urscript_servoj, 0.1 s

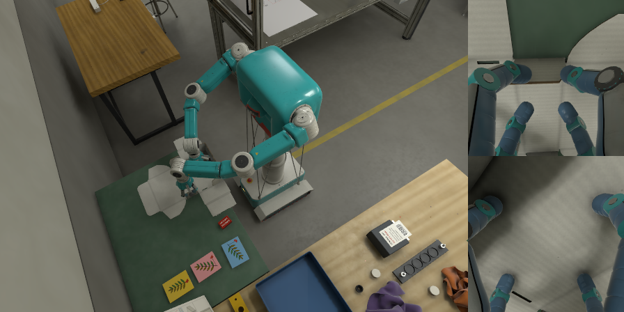R joints 73 14 -75 64 74 -81 65, 492 -19 14, 0 0 -100, 100 -2 0, 100, tips 0 -57 123, 59 0 123, 0 57 123, -58 0 123. L joints 80 19 -68 43 78 -83 -98, 607 122 90, 5 2 -100, 72 69 5, 40, tips 0 27 123, 26 0 123, 0 -26 123, -27 0 123. Torso joints 471. Base. Camera 593 815 1396, -18 -48 -86, -87 49 -9
servoj([1.2718, 0.2388, -1.3024, 1.1097, 1.2869, -1.4083, 1.1271]) # right
rq_move(53) # right
set_thumb([0.000, -0.057, 0.123]) # right
set_index([0.059, 0.000, 0.123]) # right
set_middle([0.000, 0.057, 0.123]) # right
set_ring([-0.058, 0.000, 0.123]) # right
servoj([1.3968, 0.3296, -1.1949, 0.7455, 1.3597, -1.4550, -1.7045]) # left
rq_move(175) # left
set_thumb([0.000, 0.027, 0.123]) # left
set_index([0.026, 0.000, 0.123]) # left
set_middle([0.000, -0.026, 0.123]) # left
set_ring([-0.027, 0.000, 0.123]) # left
set_torso([0.471])
set_base([0.000, 0.000, 0.0000])

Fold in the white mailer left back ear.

servoj([1.2647, 0.2309, -1.3058, 1.0908, 1.2895, -1.4029, 1.1133]) # right
rq_move(52) # right
set_thumb([0.000, -0.056, 0.123]) # right
set_index([0.056, 0.000, 0.124]) # right
set_ring([-0.053, 0.000, 0.124]) # right
servoj([1.3978, 0.3222, -1.1942, 0.7247, 1.3606, -1.4520, -1.7161]) # left
set_thumb([0.000, 0.026, 0.123]) # left
set_base([0.000, 0.000, 0.0001])
